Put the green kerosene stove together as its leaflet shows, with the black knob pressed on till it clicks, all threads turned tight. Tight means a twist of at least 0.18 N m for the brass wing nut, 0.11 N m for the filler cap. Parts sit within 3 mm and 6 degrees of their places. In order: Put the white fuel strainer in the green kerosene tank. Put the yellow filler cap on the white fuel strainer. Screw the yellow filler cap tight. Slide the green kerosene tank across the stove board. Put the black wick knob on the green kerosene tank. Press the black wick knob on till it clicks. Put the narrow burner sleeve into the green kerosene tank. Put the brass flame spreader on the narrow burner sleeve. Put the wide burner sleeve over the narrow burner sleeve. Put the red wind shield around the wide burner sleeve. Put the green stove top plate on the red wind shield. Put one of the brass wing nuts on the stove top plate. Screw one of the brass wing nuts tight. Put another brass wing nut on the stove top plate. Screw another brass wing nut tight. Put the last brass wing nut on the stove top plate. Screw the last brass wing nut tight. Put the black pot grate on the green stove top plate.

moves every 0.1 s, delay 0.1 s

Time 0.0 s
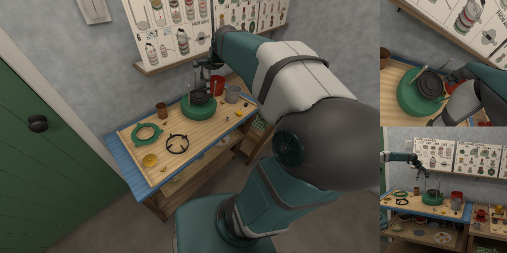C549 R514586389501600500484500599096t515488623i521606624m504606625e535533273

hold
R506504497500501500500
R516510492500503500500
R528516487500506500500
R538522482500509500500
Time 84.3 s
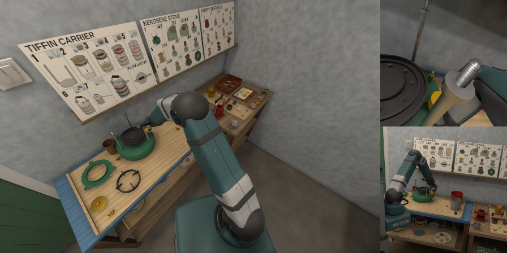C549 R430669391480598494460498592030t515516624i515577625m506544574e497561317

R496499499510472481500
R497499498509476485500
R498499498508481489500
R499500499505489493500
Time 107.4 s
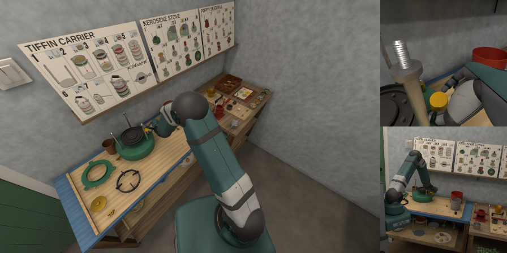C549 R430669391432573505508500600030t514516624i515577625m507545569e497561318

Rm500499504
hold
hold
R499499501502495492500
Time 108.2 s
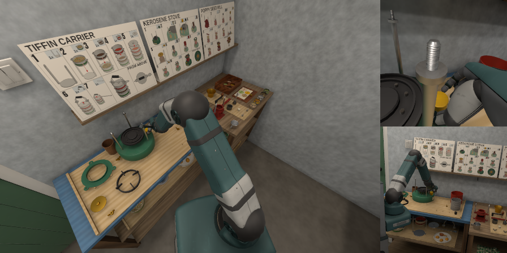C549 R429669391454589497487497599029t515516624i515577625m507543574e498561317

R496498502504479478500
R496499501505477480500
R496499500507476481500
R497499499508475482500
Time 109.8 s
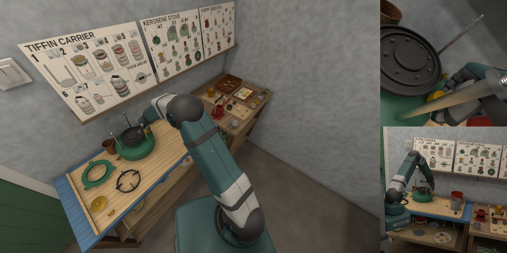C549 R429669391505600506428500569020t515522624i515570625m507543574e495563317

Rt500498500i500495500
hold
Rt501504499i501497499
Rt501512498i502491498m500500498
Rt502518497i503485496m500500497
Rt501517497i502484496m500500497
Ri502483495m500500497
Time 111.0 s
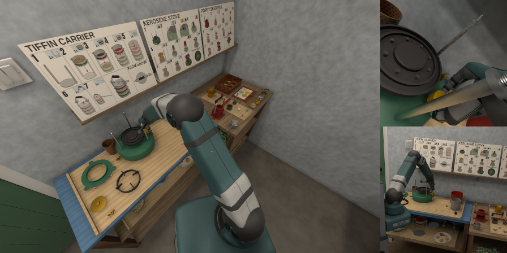C549 R429669391505600506428500569017t515524624i515567625m507544567e495563317

R500499501496509505500
R501499502493517510500m500500497
R502500502491522513500
R502500502491523515500
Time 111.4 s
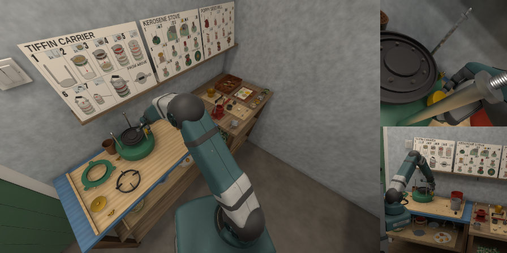C549 R429669391494600497444499583017t514524624i515567625m507544564e495562318

R503500501492523516500m500501499
R503500501493523517500
R503501500494522519500
R504501500496522521500
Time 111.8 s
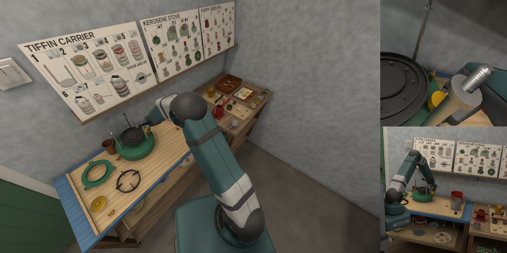C549 R429669391468594492474499597017t513524624i515567625m507545563e497561317

R504501499497520522500
R504502499498518522500
R503502499499515521500
R503502499499512518500t504517496
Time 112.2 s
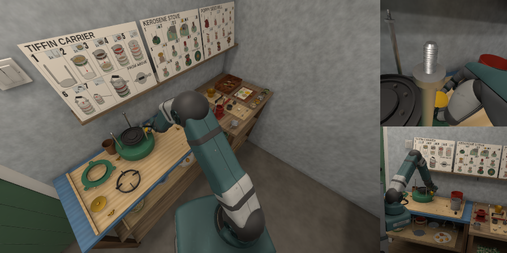C549 R429669391440580502501499600017t514524624i515567625m507545563e497561318

R501501500499507511500
R500500500
hold
hold
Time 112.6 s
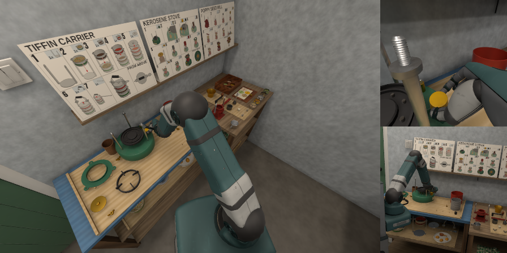C549 R429669391433574505507500600019t513522624i515568625m507545563e497562318

Rt502509498i501492498
Rt499500500i500499500
Rt500498500i500502500
Rt500496500i500504500
Rt501493500i500508500m500499503
Rt501493500i500508500m500499506
Rt501496500
Rt501499500i500502500m499500506
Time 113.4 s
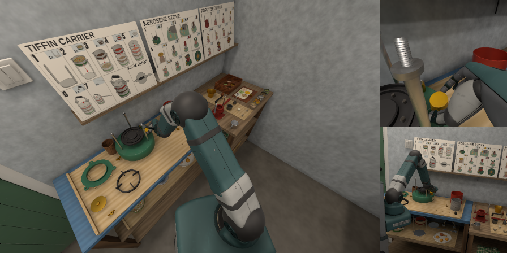C549 R429669391433574505507500600029t514516624i515576625m507543567e497562318

Rt501501500m499500506
hold
Rm500500503
hold
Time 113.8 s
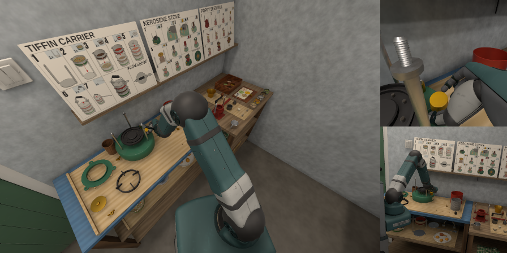C549 R429669391433574505507500600029t515516624i515577625m506543574e497562318

hold
R499499501501494491500
R497498501503487482500
R496497502503481476500
R495497502503478474500
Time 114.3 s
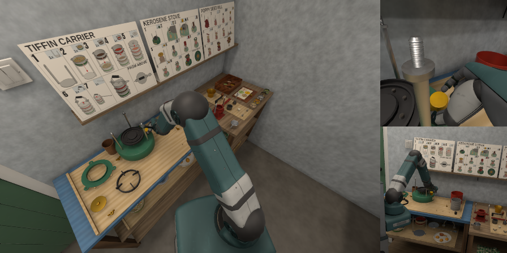C549 R429669391446584500495497600029t515516624i515577625m506543574e497561318

R495497501504476474500
R496498500506474476500
R496498500508473478500
R496499499510472481500
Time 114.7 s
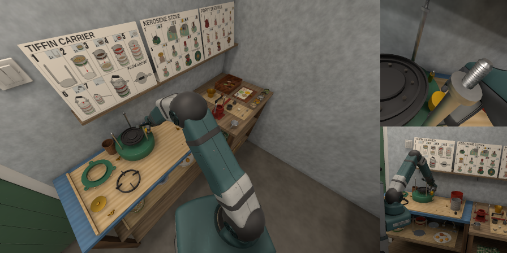C549 R429669392481598494459498591029t515516624i515577625m506543574e496562318

R497500499509475484500
R498500498507481488500
R498500499504489493500
hold
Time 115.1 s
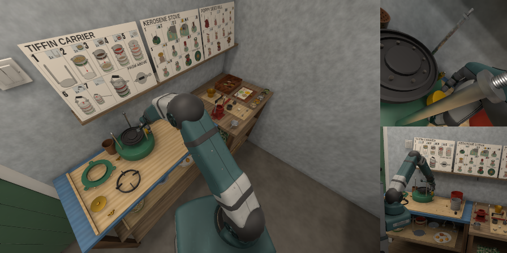C549 R428669391503600503432500573029t515516624i515577625m506543574e495563317

R500500500
hold
Rt500505500i500495500
hold
Rt500505500i500495500
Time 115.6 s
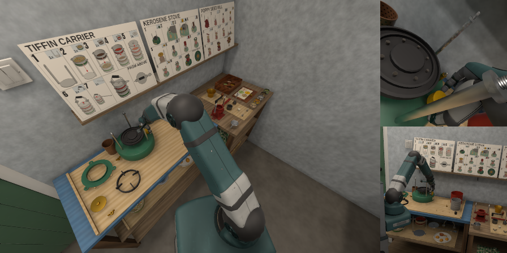C549 R428669392504600504431500572024t515519624i515574625m506543574e494563318

Rt500504500i500495500
Rt500504500i500495500
Rt500499500i500495500
Ri500495500
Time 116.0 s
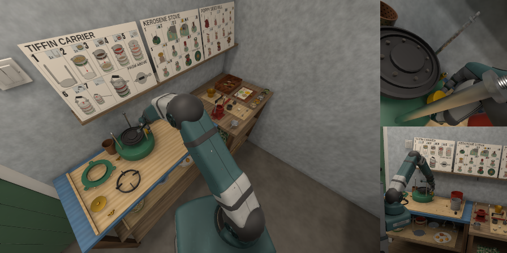C549 R428669392504600503431500572020t515522625i515570625m506543574e494563318

Rt500503499i500497499
Rt501511498i501492498m500500498
Rt501517497i502486496m500500497
Rt501518496i502484495m500500497
Ri502483495m500500497
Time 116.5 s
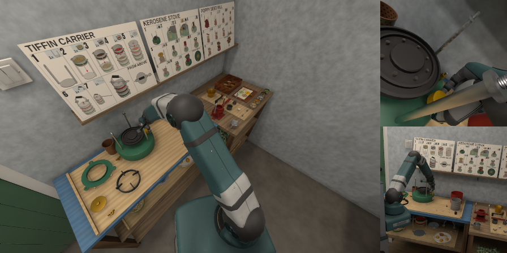C549 R428669392504600503431500572017t515523624i515567625m506543571e494563318

Rm500500497
Rt502517496m500500497
Rm500500497
R500499500500502501500
R501499501496510506500m500500497
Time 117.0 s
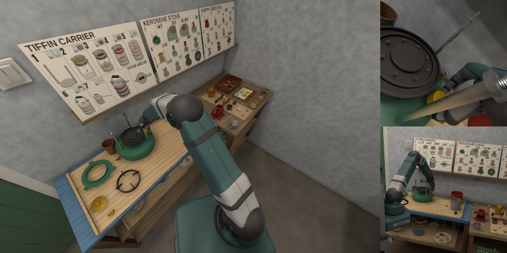C549 R428669392504600503431500572017t515523624i515567625m506543568e495563317

R502499501492520512500
R503500501490525516500m500500497
R503500501491526518500
R504500501492526520500
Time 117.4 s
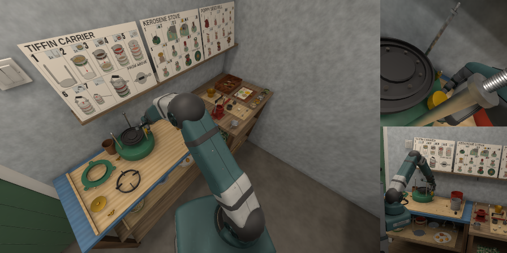C549 R428669391485599494454499589017t514523624i515567625m506544564e496562318

R505501500494526522500m500501499
R505501499496524524500
R505501499497522525500
R504502499498519524500
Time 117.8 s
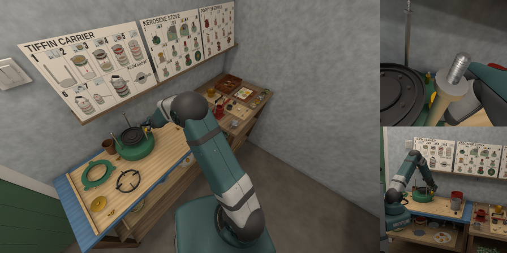C549 R429669391452588497489498599017t514524624i515567625m506544563e497561317

R503502499499515521500
R502501499499508513500
R501500500500503505500
hold
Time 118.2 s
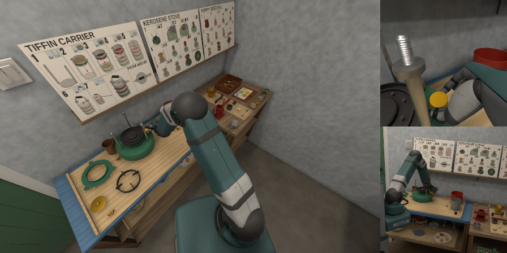C549 R429669391432574505508500600017t514523624i515567625m506544563e497562318

hold
Rt503513497i502488497
Rt501504499i501496499
Rt500499500i500501500
Rt500497500i500503500
Rt500495500i500505500
Rt501493500i500509500m500499505
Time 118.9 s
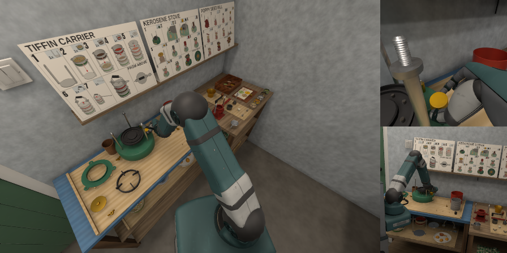C549 R429669392432573506508499600022t513520624i515570625m506544563e497562318

Rt501495500i500507500m500500506
Rt501498500m500500506
Rm500500506
Rm500499505
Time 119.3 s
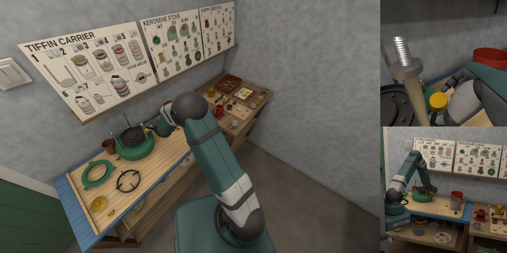C549 R429669392432573505508500600030t514516624i515577625m506544570e497562318

hold
Rm500500502
hold
R500500500500499499500
R499499500501494491500
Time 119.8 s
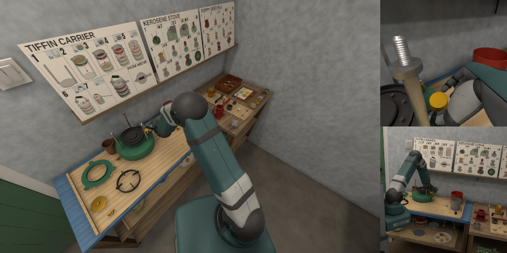C549 R429669392433574505507499600030t514516624i515577625m506543574e497562318

R497498501503487482500
R496497502503482476500
R496497502503479474500
R495497501504476474500
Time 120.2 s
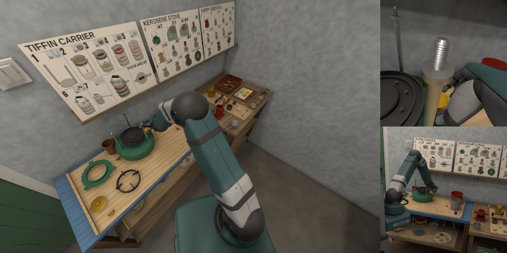C549 R429669392458591496483497598030t515516624i515577625m506543574e497561317

R495498500506474476500
R496499500508473478500
R497500499509472480500
R497500498509475484500
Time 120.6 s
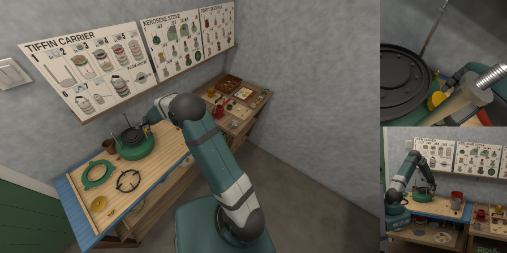C549 R429669392492600497445498584030t515516624i515577625m506543574e495563318

R497500498507480488500
R498499499504489493500
hold
hold
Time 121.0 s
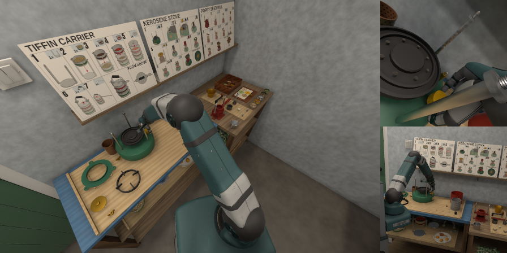C549 R428669392504600503431500572030t515516624i515577625m506543574e494563318

Rt500505500i500496500
hold
Ri500495500
Rt500504500i500496500
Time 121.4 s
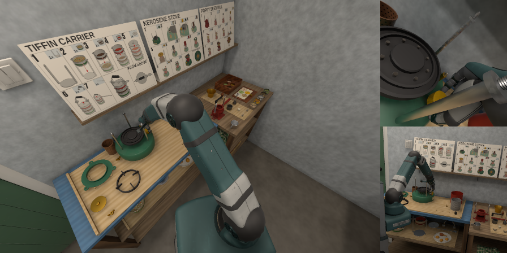C549 R428669392504600503431500572024t515520624i515574625m506543574e494563318

Rt500504500i500496500
Ri500496500
Rt500499500i500496500
Ri500496500
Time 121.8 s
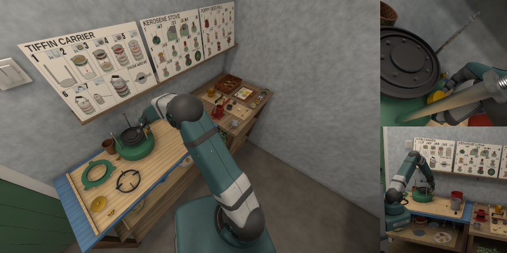C549 R428669392504600503431500572020t515521624i515569625m506543574e494563318

Rt501503500i501498500
Rt501509499i501494499m500500498
Ri501494498m500500497
Ri501493498m500500497
Rt501509498i501492498m500500497
Rm500500497
Ri501491498m500500497
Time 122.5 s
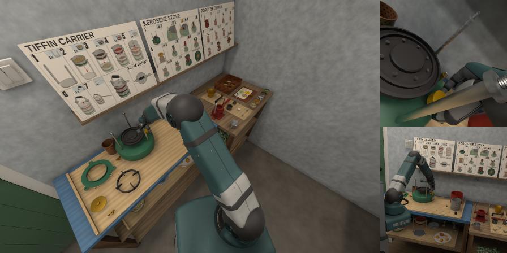C549 R428669392504600503431500572018t515523624i516568625m506544570e494563318

R500500500500501501500t501510498m500500497
R501500501496510506500m500500497
R502500502492520512500i501490498m500500497
R502500502490525516500t502511498m500500497
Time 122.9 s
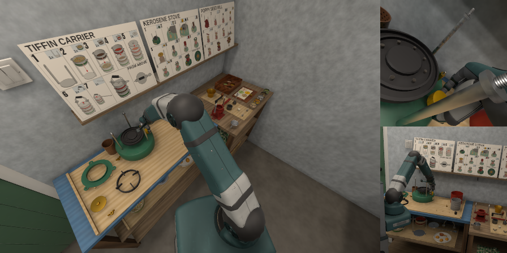C549 R428669392495600498442499581018t514523624i516568625m507544566e495563318

R503500501491527518500t502512498i501490498
R504501501492526520500t503514497i501488497m500501498
R504501500494526522500t504516496i502486496
R504502499496524524500t504517496i502484496m500501499
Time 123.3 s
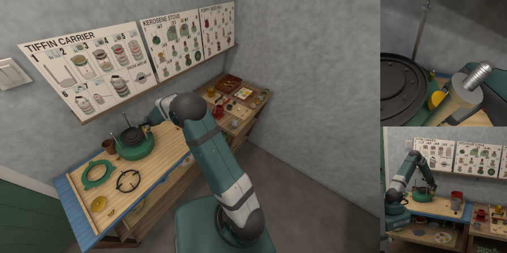C549 R429669392465594493477499597018t513524624i515568625m507544563e497561318

R504502499497522525500t504518496
R504502499498519524500i502483495
R503502499499515521500t505517496
R502502500500509513500
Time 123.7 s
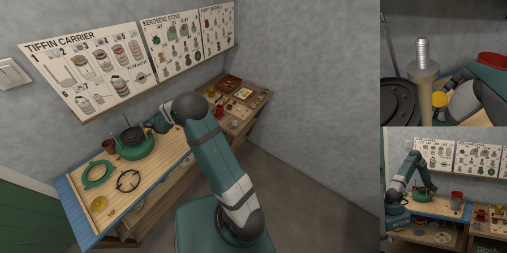C549 R429669391436577503504499600017t512524624i515568625m507545563e497562318

hold
R500500501500501501500
hold
Rt505513498i502488497
Rt502504499i501496499
Rt500499500i500501500
Rt500497500i500503500
Rt500495500i500505500
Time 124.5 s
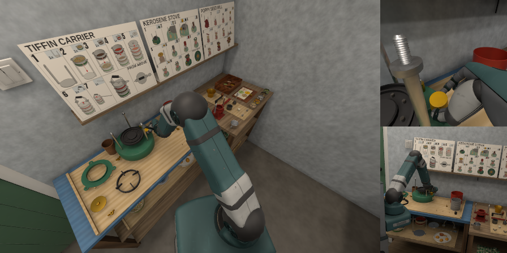C549 R429669391432573505508500600020t511522624i515569625m507545563e497562318

Rt502492500i500509500m500499505
Rt503494500i500507500m500498507
Rt503497500i500504500m500498508
Rt502500500m500500506
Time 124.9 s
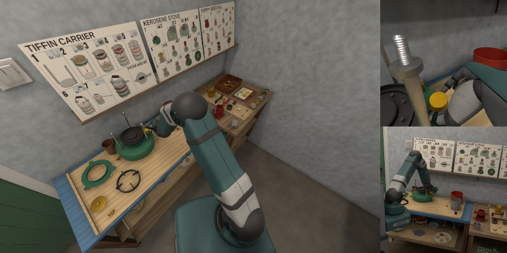C549 R429669392432573505508500600030t514515624i515577625m507543568e497562319

Rm500501504
hold
Rm500500502
hold
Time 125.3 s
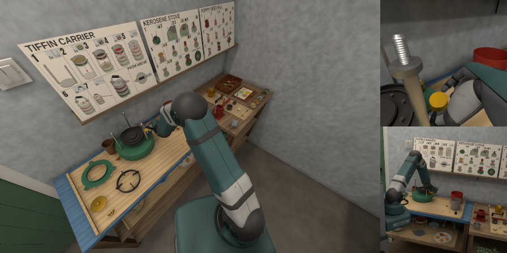C549 R429669392432574505508500600030t515516624i515578625m506543574e497562319

R500500500500499499500
R498499501501494491500
R497498502503487482500
R496498502503482476500
R496498502503478474500
